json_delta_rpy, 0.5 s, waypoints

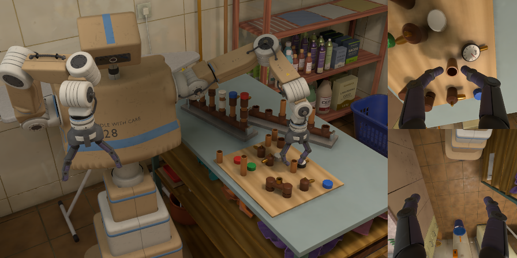R 383 -143 1116, 0 0 -100, 0 100 0, 126, tips 0 -74 146, 0 74 147. L 271 590 856, 0 0 -100, 12 99 0, 34, tips 0 25 146, 0 -26 146. Base. Camera 1363 -180 1826, -80 27 -53, 35 94 -4

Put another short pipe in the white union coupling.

{"right": {"position": {"x": 0.0, "y": -0.4, "z": 0.0}}, "left": {"position": {"x": -0.5, "y": 0.0, "z": -4.3}, "grip": 0.14, "thumb": {"thumb_x": 0.0, "thumb_y": -9.0, "thumb_z": 0.4}, "index": {"index_x": 0.0, "index_y": 8.2, "index_z": 0.8}}}
